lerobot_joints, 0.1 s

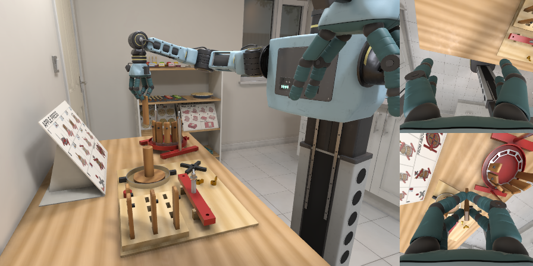R joints 80 84 -64 83 -93 105 -22, 423 -543 1068, 1 0 -100, -94 -34 -1, 0, tips 19 -6 131, 19 7 131, -19 12 131, -19 -10 132. L joints 126 66 -99 108 -68 108 -45, 409 291 1167, 0 0 -100, 0 -100 0, 112, tips 19 66 131, 19 -66 131, -19 -66 131, -19 66 131. Torso joints 721. Base. Camera 744 470 1212, -49 -82 -28, -86 51 0
{"right_j1.pos": 79.9, "right_j2.pos": 83.8, "right_j3.pos": -64.4, "right_j4.pos": 82.6, "right_j5.pos": -93.1, "right_j6.pos": 104.8, "right_j7.pos": -21.9, "right_grip.pos": 0, "right_thumb_x.pos": 18.6, "right_thumb_y.pos": -5.7, "right_thumb_z.pos": 130.7, "right_index_x.pos": 18.6, "right_index_y.pos": 7.3, "right_index_z.pos": 130.8, "right_middle_x.pos": -18.6, "right_middle_y.pos": 11.8, "right_middle_z.pos": 131.4, "right_ring_x.pos": -18.6, "right_ring_y.pos": -10.5, "right_ring_z.pos": 131.6, "left_j1.pos": 125.7, "left_j2.pos": 65.8, "left_j3.pos": -99.0, "left_j4.pos": 108.3, "left_j5.pos": -68.3, "left_j6.pos": 107.6, "left_j7.pos": -45.3, "left_grip.pos": 100, "left_thumb_x.pos": 18.6, "left_thumb_y.pos": 66.1, "left_thumb_z.pos": 131.0, "left_index_x.pos": 18.6, "left_index_y.pos": -66.1, "left_index_z.pos": 131.1, "left_middle_x.pos": -18.6, "left_middle_y.pos": -66.1, "left_middle_z.pos": 131.1, "left_ring_x.pos": -18.6, "left_ring_y.pos": 66.1, "left_ring_z.pos": 131.0, "t1.pos": 720.9, "forward.pos": 0.0, "left.pos": 0.0, "turn_left.pos": 0.0}

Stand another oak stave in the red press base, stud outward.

{"right_j1.pos": 78.3, "right_j2.pos": 94.6, "right_j3.pos": -64.3, "right_j4.pos": 81.2, "right_j5.pos": -91.2, "right_j6.pos": 103.8, "right_j7.pos": -39.4, "right_grip.pos": 0, "right_thumb_x.pos": 18.6, "right_thumb_y.pos": -2.7, "right_thumb_z.pos": 129.7, "right_index_x.pos": 18.6, "right_index_y.pos": 4.1, "right_index_z.pos": 129.6, "right_middle_x.pos": -18.6, "right_middle_y.pos": 5.6, "right_middle_z.pos": 128.9, "right_ring_x.pos": -18.6, "right_ring_y.pos": -4.1, "right_ring_z.pos": 128.5, "left_j1.pos": 125.7, "left_j2.pos": 65.8, "left_j3.pos": -99.0, "left_j4.pos": 108.3, "left_j5.pos": -68.4, "left_j6.pos": 107.6, "left_j7.pos": -45.3, "left_grip.pos": 100, "left_thumb_x.pos": 18.6, "left_thumb_y.pos": 66.1, "left_thumb_z.pos": 131.0, "left_index_x.pos": 18.6, "left_index_y.pos": -66.1, "left_index_z.pos": 131.1, "left_middle_x.pos": -18.6, "left_middle_y.pos": -66.1, "left_middle_z.pos": 131.1, "left_ring_x.pos": -18.6, "left_ring_y.pos": 66.1, "left_ring_z.pos": 131.0, "t1.pos": 720.9, "forward.pos": -0.2, "left.pos": -0.1, "turn_left.pos": 0.0}
